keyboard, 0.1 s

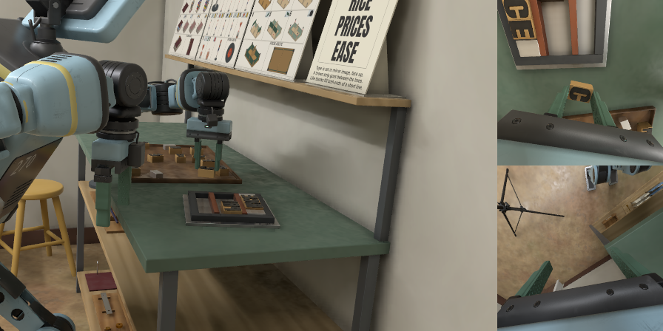R -202 292 904, 0 100 0, 5 0 100, 110. L -82 329 1444, 1 100 1, -99 0 12, 41. Base. Camera 410, 2 22 98, 100 -8 0

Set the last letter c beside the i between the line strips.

L> d12 f1 s25 q3 x10
